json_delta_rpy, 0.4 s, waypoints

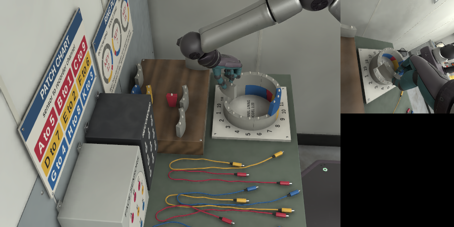R 531 32 114, -14 9 -99, -71 -70 3, 4, tips 15 33 124, 16 59 125, 7 45 63, -10 43 56, -22 42 51. Base. Camera 522 1101 1064, 13 -69 -71, -99 -12 -7

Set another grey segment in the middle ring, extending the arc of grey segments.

{"arm": {"position": {"x": -13.9, "y": 7.2, "z": -19.2}, "rotation": {"roll": -0.1, "pitch": -0.1, "yaw": -8.4}, "grip": 0.00, "thumb": {"thumb_x": 0.6, "thumb_y": 11.4, "thumb_z": -3.0}, "index": {"index_x": 2.2, "index_y": -10.9, "index_z": -3.7}, "middle": {"middle_x": 0.0, "middle_y": 0.1, "middle_z": 0.0}, "ring": {"ring_x": 0.4, "ring_y": -1.1, "ring_z": 1.0}, "little": {"little_x": 0.4, "little_y": 0.0, "little_z": 0.0}}, "base": {"forward": 0.3, "left": 0.6, "turn_left": 0.0}}
